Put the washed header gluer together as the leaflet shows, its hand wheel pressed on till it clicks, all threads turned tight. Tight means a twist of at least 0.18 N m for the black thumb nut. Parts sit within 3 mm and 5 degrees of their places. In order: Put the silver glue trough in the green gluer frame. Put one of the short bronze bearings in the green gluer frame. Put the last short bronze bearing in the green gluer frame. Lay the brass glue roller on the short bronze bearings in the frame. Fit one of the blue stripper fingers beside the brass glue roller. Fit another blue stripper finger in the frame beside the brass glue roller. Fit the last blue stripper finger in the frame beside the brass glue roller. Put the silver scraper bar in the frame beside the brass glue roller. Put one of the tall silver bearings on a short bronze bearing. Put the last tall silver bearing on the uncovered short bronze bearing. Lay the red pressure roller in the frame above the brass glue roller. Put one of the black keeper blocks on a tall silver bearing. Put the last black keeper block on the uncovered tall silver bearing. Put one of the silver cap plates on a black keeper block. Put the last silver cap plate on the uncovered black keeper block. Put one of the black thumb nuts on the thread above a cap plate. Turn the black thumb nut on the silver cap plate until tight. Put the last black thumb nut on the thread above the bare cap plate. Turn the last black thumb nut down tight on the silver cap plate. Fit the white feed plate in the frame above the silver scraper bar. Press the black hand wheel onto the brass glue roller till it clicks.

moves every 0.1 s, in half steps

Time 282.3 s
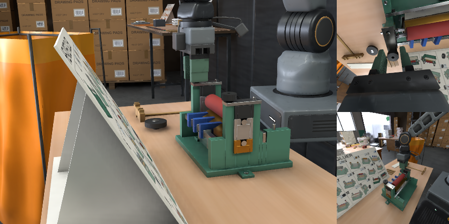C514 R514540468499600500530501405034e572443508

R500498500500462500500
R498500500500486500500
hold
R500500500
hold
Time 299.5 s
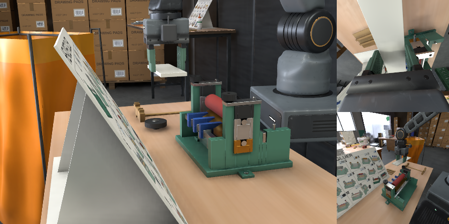C514 R500535475499600500598501517055e567445509

R607486422500496498500
R605490422500496498500
R605496422500496498500
R605502422500496498500
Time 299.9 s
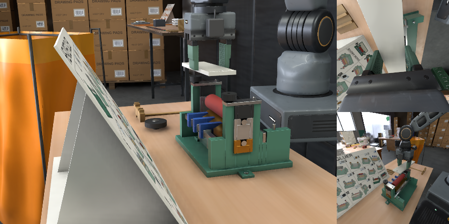C514 R523532459499600501598501520055e578442509

R598512427500496498500
R589522435
R561532454500498500500
R536540472
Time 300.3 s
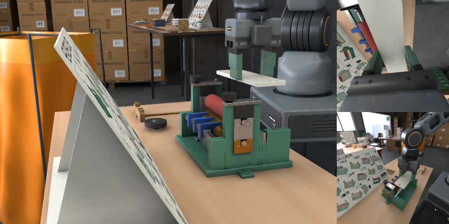C514 R541536446499600501597501522055e581442505

R514550488
R506556497
R500554500
R500546500
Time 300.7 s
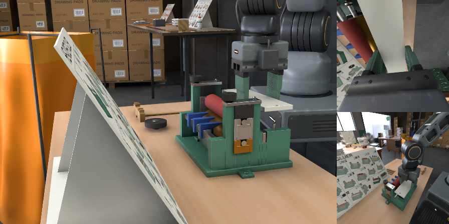C514 R543548444500600501597500523055e578444499

R500526500
hold
hold
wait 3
R498500500
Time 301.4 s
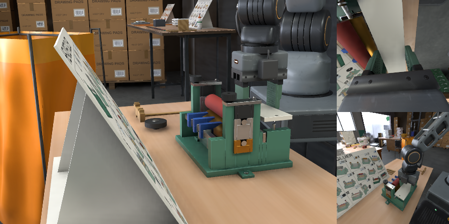C514 R543551444499600501597500523055e577445497

R493502497504500499500
R493502497504500501500
R496502499
R500504500
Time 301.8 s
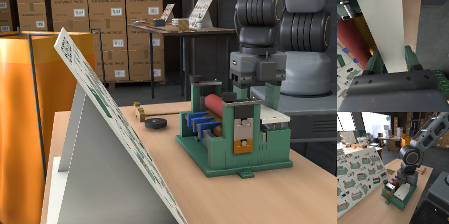C514 R542551444499600503597501523055e576445496

R500506500
R500506500502500500500
R500504502
R500506500
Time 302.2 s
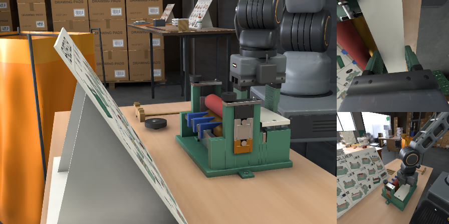C514 R542553444499600503597500523055e575446495

R500508500
R500508500
R500508500
R500508500
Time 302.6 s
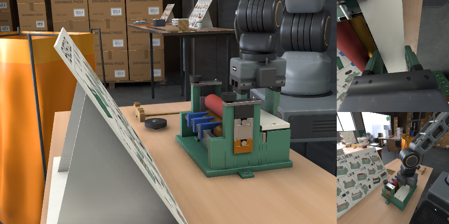C514 R542554444499600503597500523055e575446494

hold
hold
R500502500498500498510
R500502500498500498508
hold
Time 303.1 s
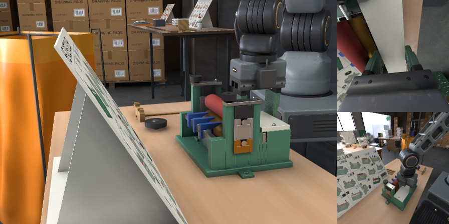C514 R542555444499600504597500523058e575447494

hold
hold
hold
hold
hold
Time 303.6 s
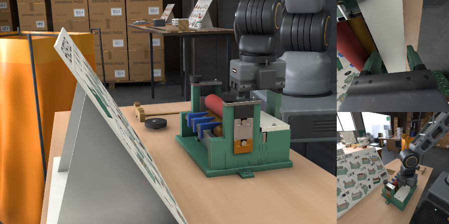C514 R542555444499600503597500523063e574447494

R500476500
R500450502500500500511
R497428505502500502500
R488422512504500501500
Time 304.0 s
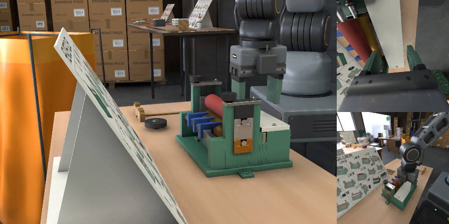C514 R542546444499600504597500523063e578444499

R465430532508500501500
R441444558512500502500
R419466578517500503500
R409484590521500505500
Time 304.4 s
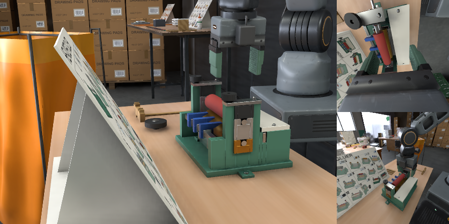C514 R531534455497599511597500523074e579442506

R406502592523500504500
R406516592525500506500
R406528592525498506500
R408538592525498506500
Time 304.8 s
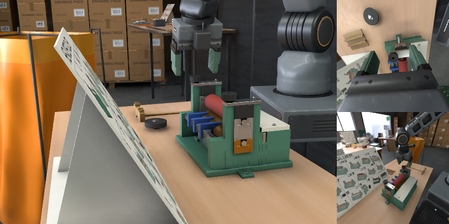C514 R511536474494596528597500523074e570444505

R413550587523500506500
R420564580521500507500
R432578568519498505500
R448584553517498505500
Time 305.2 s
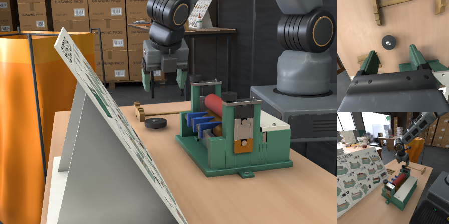C514 R494549490491590542597500523074e556451502

R469574531513498504500
R486556514
R497532505502500502500
R500512500
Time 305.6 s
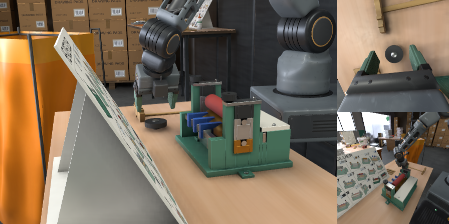C514 R489561495489587547597500523074e548457499

hold
hold
hold
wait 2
R498514502500498502500
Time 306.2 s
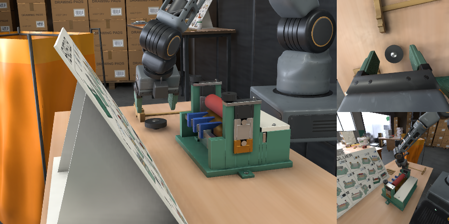C514 R489561494488587547597500523074e548457498

R496530503
R498542500
R500544500
R500536500
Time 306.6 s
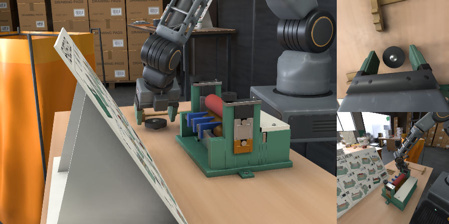C514 R489570495488587547597501524074e544461496

R500524500
R500512500
hold
hold
R500500500500498500469
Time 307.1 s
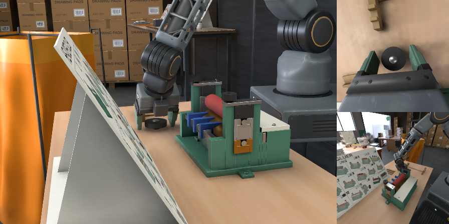C514 R489572495488587547597501524074e542463496

hold
hold
hold
hold
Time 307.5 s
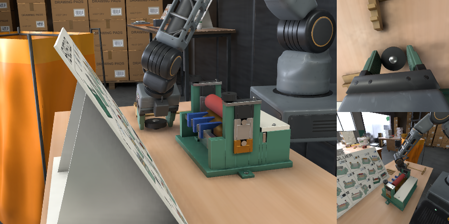C514 R489572495487587547597501524058e542463496

hold
hold
hold
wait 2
R502482500496500499500
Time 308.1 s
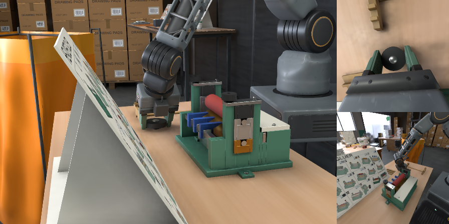C514 R489572495487587547597501524054e542463496

R508468497485500496500
R525464490460502490500
R540472483439502484500
R545478480428502481500
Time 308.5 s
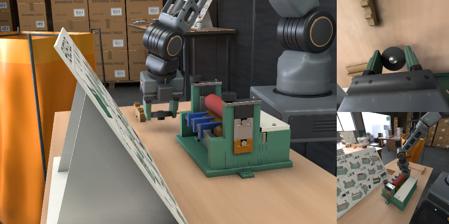C514 R494566493494597523597500524054e549455503

R543484479426500482500
R541486477424500484500
R541486479424502484500
R541486479424502482500
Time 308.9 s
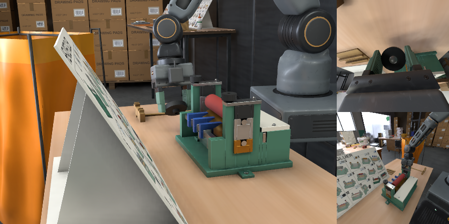C514 R503563489507596472597500523054e553450514

R543484479422500482500
R545486478420500483500
R549488480422502484500
R538500486439502488500
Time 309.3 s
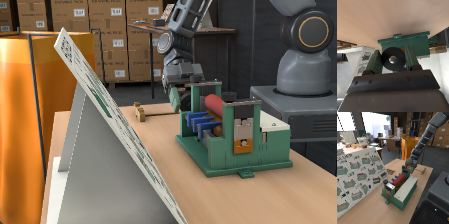C514 R513560485517565426597501523054e546454521

R525514492460500490500
R512516496479500495500
hold
hold
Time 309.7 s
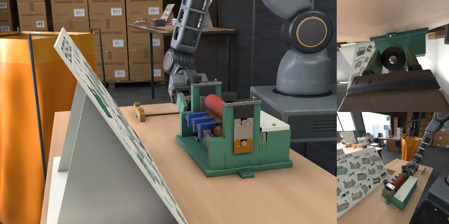C514 R516562483519549415597501523054e539460524

hold
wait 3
R500502498
R501504496500498498500
R503504491
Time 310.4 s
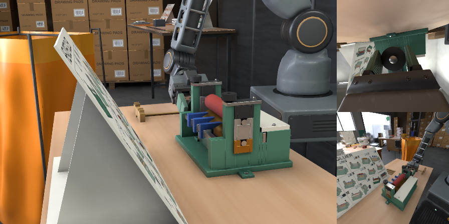C514 R516563483520549415597500523054e539460524

R503502491
R503500491
R501500492
R501498494
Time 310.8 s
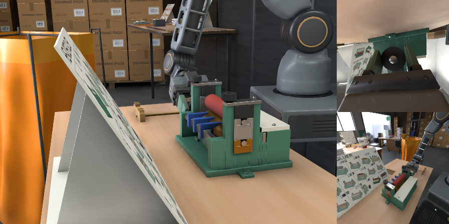C514 R517563481520549415597500523054e538460523

R501498494
R503500493
R503500491
R503500491
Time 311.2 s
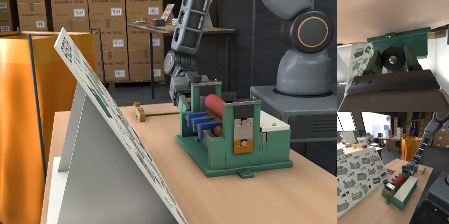C514 R517563480520549415597500523054e539460522

R502500489
R502500489
R502500489
R502500489
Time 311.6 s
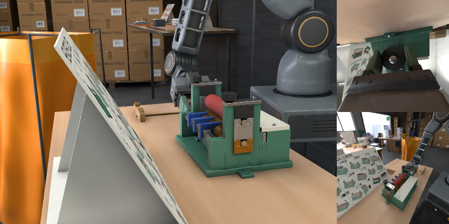C514 R517563477520549415597500523054e539460520

R503500491
R501500494
R501500496500500500500
R501500496
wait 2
R500500500
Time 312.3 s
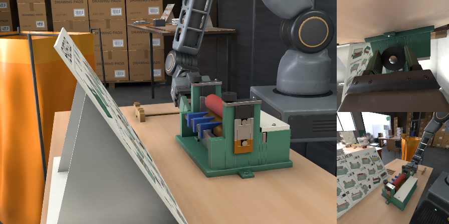C514 R518563477520549415597500523054e539460520

R499500504
R499500508
R498500512
hold
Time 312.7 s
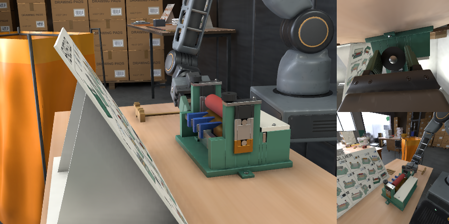C514 R517563477520549415597500523054e539460521

hold
R500500500
R501500496
hold
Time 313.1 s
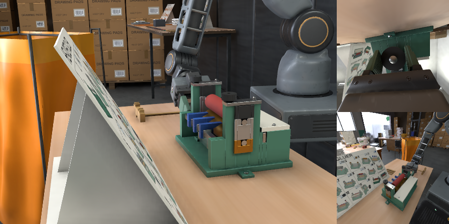C514 R517563477520549415597500523054e539460520

hold
hold
R502500498500500500514
hold
hold
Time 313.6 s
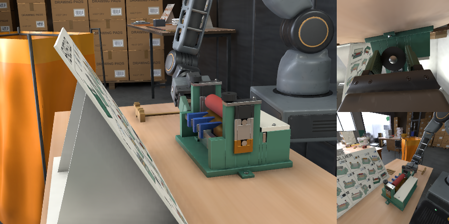C514 R518563477520549415597500523061e539460520

hold
hold
hold
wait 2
R494498523
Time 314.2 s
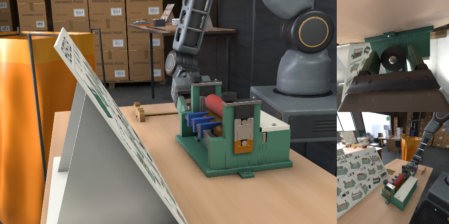C514 R518563477520549415597500523068e539460520

R488490549500500500526
R487460557
R490428548
R492410540
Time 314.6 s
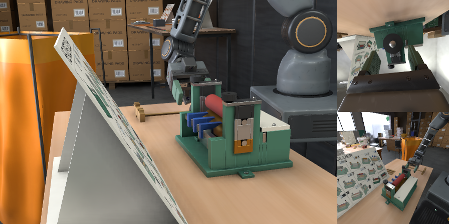C514 R515552488520549415597500523072e545455526

R493410534
R494426525
R497446517
R497472509
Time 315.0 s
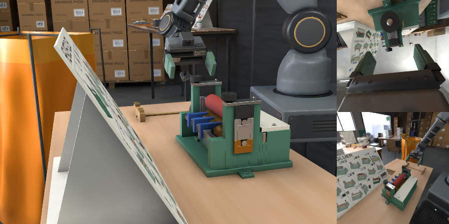C514 R514538493520549415597500523094e556448527

R498490502
hold
hold
hold
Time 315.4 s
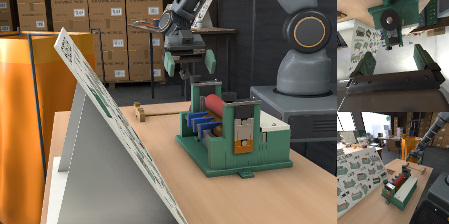C514 R514538493520549415597500523094e557448527

hold
hold
hold
hold
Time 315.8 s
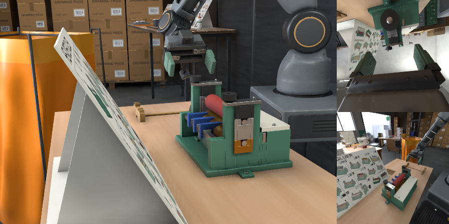C514 R514538493520549415597500523094e557448527

done
